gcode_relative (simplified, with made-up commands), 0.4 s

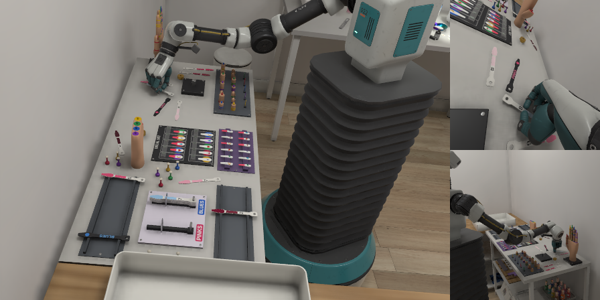R 590 -391 3, 0 0 -100, 81 58 0, 0, tips 17 36 106, 19 56 108, 7 44 67, -10 41 60, -21 40 55. Base. Camera 1026 918 854, -39 -68 -63, -90 41 11

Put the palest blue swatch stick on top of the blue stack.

G91 G1 X-10.7 Y59.7 Z46.9 A0.0 B0.0 C1.7 S0.0
